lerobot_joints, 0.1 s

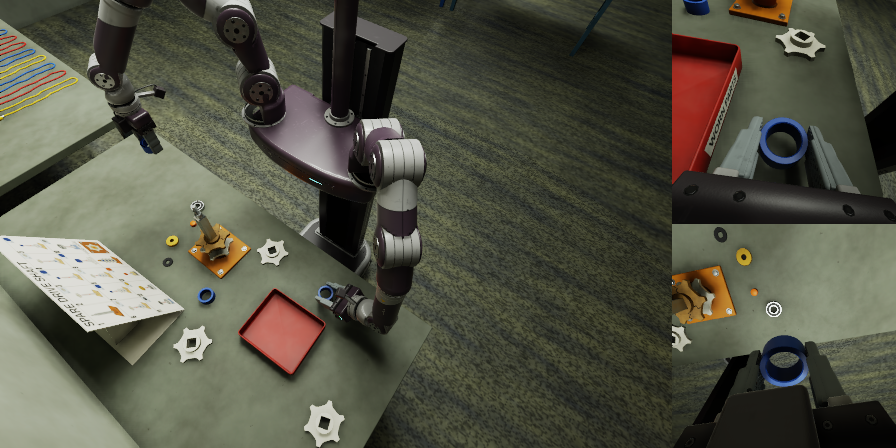R joints 38 10 23 110 1 37 -37, 325 -393 315, 0 1 -100, -3 -100 -1, 47. L joints 41 61 61 48 -136 -63 -172, 311 224 42, -1 -83 -56, -100 2 0, 47. Torso joints 801. Base. Camera 585 408 1001, -45 -27 -85, -57 82 4
{"right_j1.pos": 38.1, "right_j2.pos": 10.3, "right_j3.pos": 22.9, "right_j4.pos": 110.0, "right_j5.pos": 0.7, "right_j6.pos": 36.9, "right_j7.pos": -37.1, "right_grip.pos": 50, "left_j1.pos": 41.0, "left_j2.pos": 61.0, "left_j3.pos": 61.0, "left_j4.pos": 48.3, "left_j5.pos": -136.1, "left_j6.pos": -62.8, "left_j7.pos": -172.2, "left_grip.pos": 50, "t1.pos": 801.4, "forward.pos": 0.0, "left.pos": 0.0, "turn_left.pos": 0.0}

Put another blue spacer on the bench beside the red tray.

{"right_j1.pos": 38.1, "right_j2.pos": 10.3, "right_j3.pos": 22.9, "right_j4.pos": 110.0, "right_j5.pos": 0.7, "right_j6.pos": 36.8, "right_j7.pos": -37.1, "right_grip.pos": 39, "left_j1.pos": 41.2, "left_j2.pos": 65.3, "left_j3.pos": 59.5, "left_j4.pos": 45.5, "left_j5.pos": -136.3, "left_j6.pos": -62.3, "left_j7.pos": -172.3, "left_grip.pos": 40, "t1.pos": 801.4, "forward.pos": 0.0, "left.pos": 0.0, "turn_left.pos": 0.0}
